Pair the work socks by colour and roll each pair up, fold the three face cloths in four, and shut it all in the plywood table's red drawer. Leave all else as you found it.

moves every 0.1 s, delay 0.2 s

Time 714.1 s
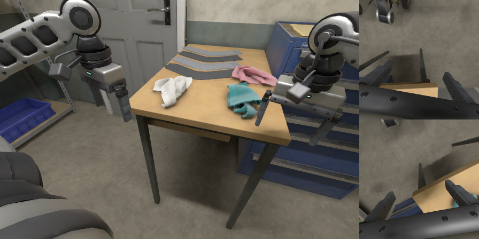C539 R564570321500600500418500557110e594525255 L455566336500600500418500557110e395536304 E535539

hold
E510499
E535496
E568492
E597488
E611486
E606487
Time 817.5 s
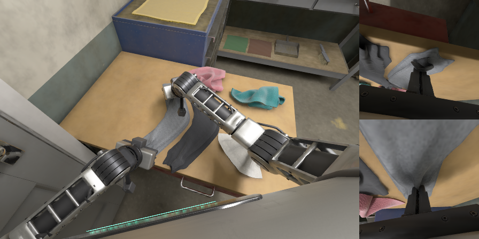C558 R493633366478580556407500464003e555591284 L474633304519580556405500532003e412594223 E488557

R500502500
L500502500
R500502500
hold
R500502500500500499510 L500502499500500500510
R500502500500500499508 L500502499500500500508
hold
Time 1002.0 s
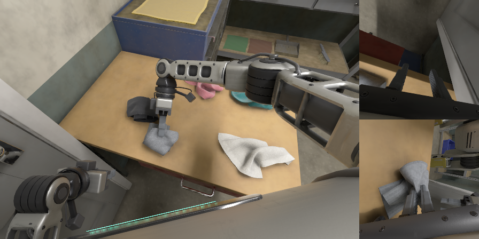C558 R484625312487570430507430429009e546561311 L441630281503591541400500509047e440594188 E488557

R500501503499500500500
hold
hold
hold
hold
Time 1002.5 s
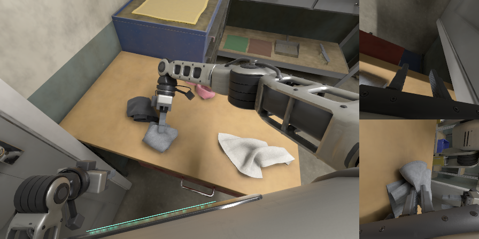C558 R483627315486566426508426433009e537562308 L441630281503591541400500509047e440594188 E488557

hold
hold
R500496500499500500515
R501493500
R501494500
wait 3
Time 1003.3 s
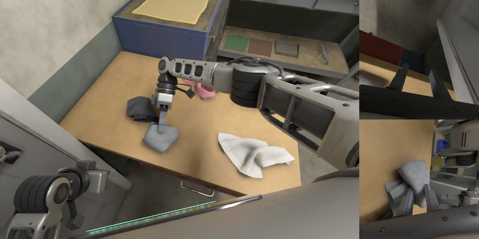C558 R484625315486565425507426434024e538562309 L441630281503591541400500509047e440594188 E488557

hold
R500500500500501500500
hold
hold
R502492511
R503485520501499500505
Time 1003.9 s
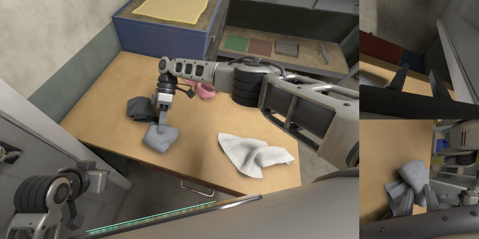C558 R483625315485565425507425434024e539562309 L441630281503591541400500509047e440594188 E488557

R501487513506500500500
R499494499510501500500e531491511
R500497492513502500506
R499497490515502499500
R498496490516502499505
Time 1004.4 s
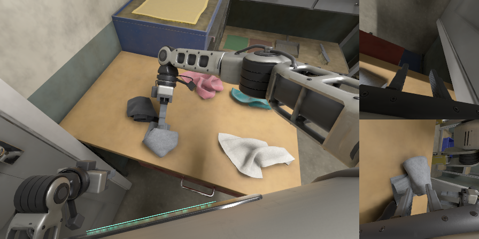C558 R484620320485571431507431428029e543557312 L441630281503591541400500509047e440594188 E488557

R498495490516502500500
R499495489516501500505
R499495489516501500500
R499496490515502500500
R499499492515502499500
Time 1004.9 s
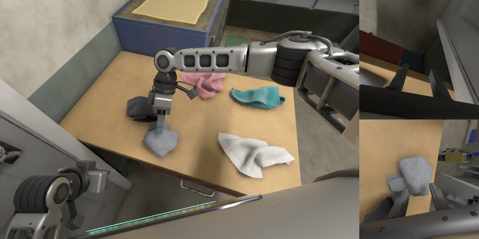C558 R483618314484589458503458409045e558552315 L441630281503591541400500509047e440594188 E488557

R499501493515502498504e502488503
R500501493515502498500
R500501493515502499503
R500501493515502499500
R500500493515502499500
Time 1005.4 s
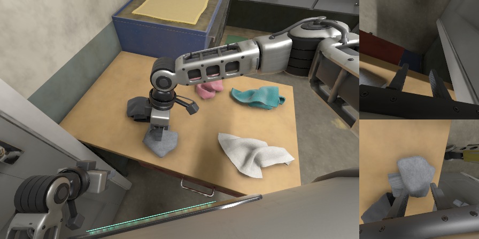C558 R483618309485598486499486401052e561546316 L441630281503591541400500509047e440594188 E488557

R500500493515502499500
R500500493515502498504
R500500493515503498500
R499500493516503499500
R500500493516502499500
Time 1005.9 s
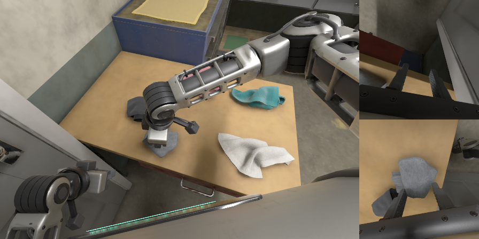C558 R483618306487598515495514401056e558544317 L441630281503591541400500509047e440594188 E488557

R500499494512502499500e482499500
R500499497506501499500e489498500
R500500500502500500503
R500501500500500500500
hold
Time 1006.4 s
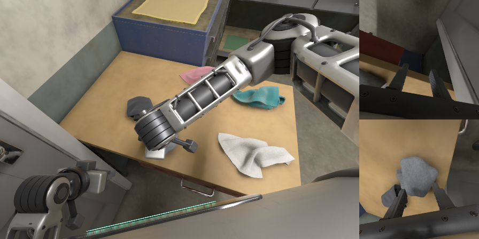C558 R483617303489593535492535407058e549545317 L441630281503591541400500509047e440594188 E488557

hold
hold
R498503499500506498500
R496506499501513496500
R495507498501516495500
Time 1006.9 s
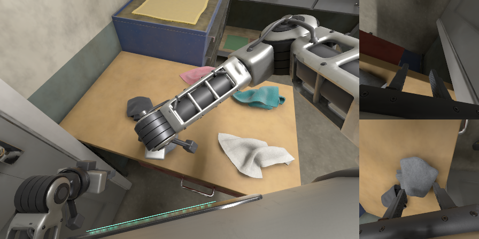C558 R483618303489593535491535407059e549545317 L441630281503591541400500509047e440594188 E488557

R495507499501516495500
R496507498502515495500
R495508498502515495500
R495508498501516495500
R496509498501515495500
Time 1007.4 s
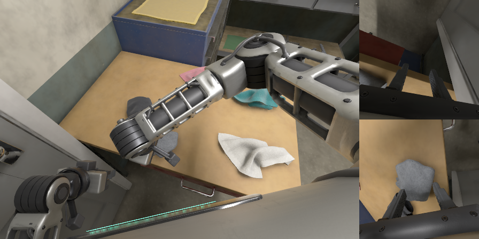C558 R480622302509592538469539413059e538551314 L441630281503591541400500509047e440594188 E488557

R498517500501509497500
R500525502e495510494
R501519502
hold
R500501500
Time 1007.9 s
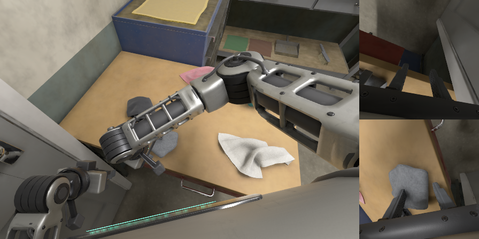C558 R479631302521591537456542421059e531557309 L441630281503591541400500509047e440594188 E488557

hold
R500501500500500500488
R500501501
R500502501500500500482
R501503501
R501504501500500500490
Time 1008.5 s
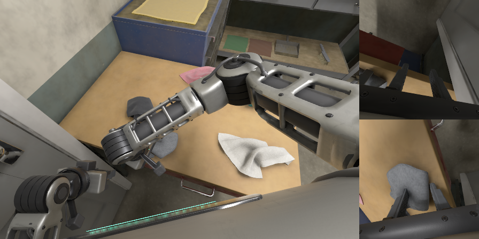C558 R479631302520591537456542420047e531558309 L441630281503591541400500509047e440594188 E488557

hold
R500503500500500500490
R500504500500500500490
R500505500500500500495
hold
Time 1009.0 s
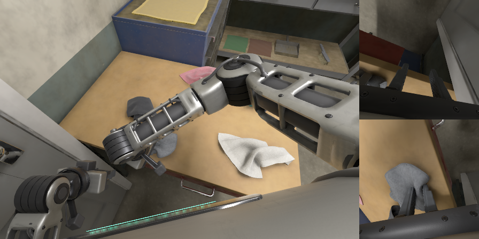C558 R479632303520590537456543421017e531558308 L441630281503591541400500509047e440594188 E488557

R500503500499500500493
R500503500499500500493
R500503500499500500495
R500503500499500501495
hold
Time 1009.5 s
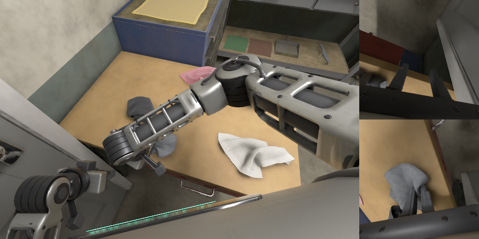C558 R479633303521590538457543421010e530559308 L441630281503591541400500509047e440594188 E488557

hold
hold
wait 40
R503492504494499503500
R505479508488499506500
R505472511485500508500
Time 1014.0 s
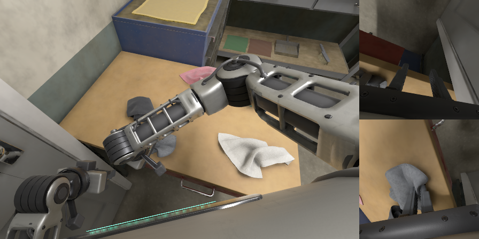C558 R479632303520591537456542420008e531559308 L441630281503591541400500509047e440594188 E488557

R505471510486501507500
R503471506489503506500
R501471503491506506500e517488506
R501472502492508505500e514488505
R501472502492508505500e514489504
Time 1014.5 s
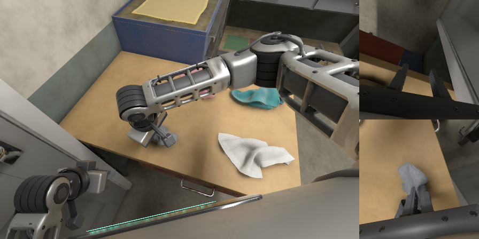C558 R482617307508599514450516415008e546552315 L441630281503591541400500509047e440594188 E488557

R501472502492508505500
R500474502493508505500
R494484502496511503500
R488495503498515501500
R485500503499517500500
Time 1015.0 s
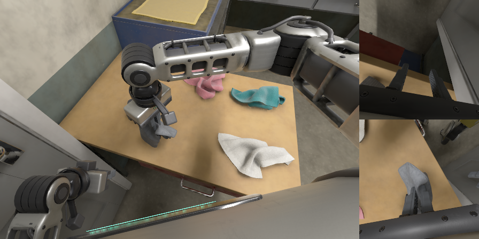C558 R482603308500600500437500422008e553546317 L441630281503591541400500509047e440594188 E488557

R484500503500517500500
R484500503501517500500
R484500503500517500500
R485500503500517500500
R485499503500517500500
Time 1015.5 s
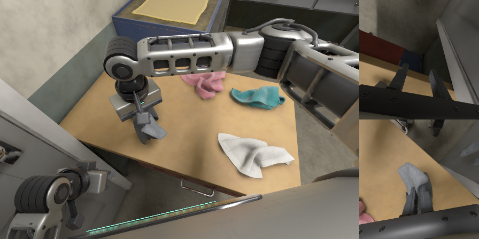C558 R474603310500600499416500446008e546547316 L441630281503591541400500509047e440594188 E488557

R485499503500517500500
R485500503500517500500
R484500504501517500500e485499497
R484499504501517501500e485496498
R484499503500517501500
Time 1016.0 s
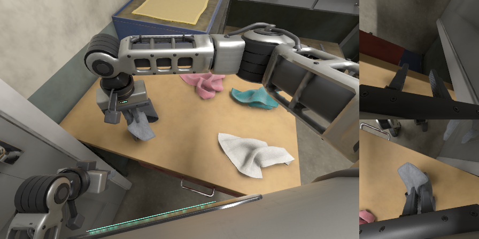C558 R465602311500600499403500475008e538549314 L441630281503591541400500509047e440594188 E488557

R485500503500517500500
R485500503500517500500
R486499503500516500500
R491499502500510500500
hold
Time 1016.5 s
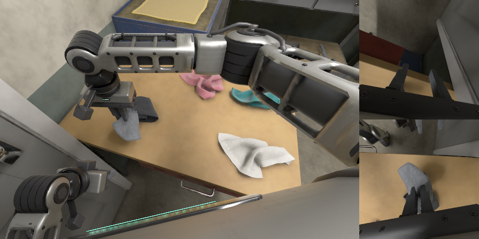C558 R457602313500600499400500506008e530548312 L441630281503591541400500509047e440594188 E488557

hold
hold
hold
hold
hold
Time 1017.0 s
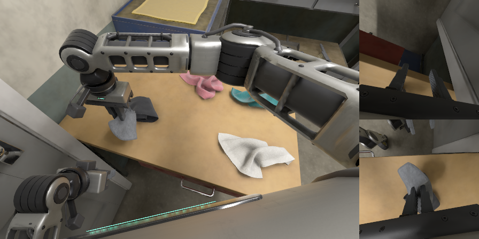C558 R455602313500600499401500512008e527548311 L441630281503591541400500509047e440594188 E488557

hold
hold
hold
hold
hold
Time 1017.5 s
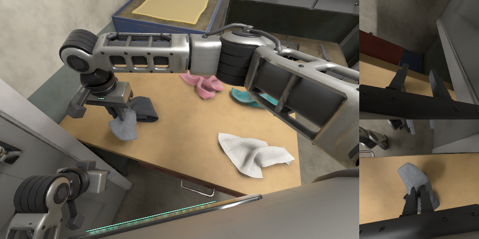C558 R455602313500600499401500511008e528548311 L441630281503591541400500509047e440594188 E488557

R498509499
R496517499
R496520499501500500500
R495519500
R489517501
